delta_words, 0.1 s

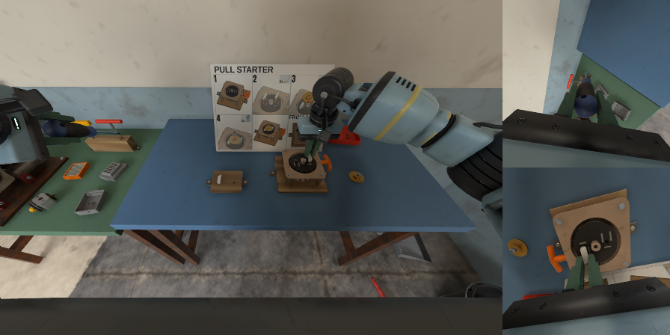R 190 384 388, 1 100 0, -100 1 0, 9. L -383 217 285, -11 65 75, 12 76 -64, 33. Base. Head 0 50. Camera 473, 0 76 64, 100 0 0

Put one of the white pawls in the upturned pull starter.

R down 1 close 9 L right 0 tipaway 0 close 9 B500500500
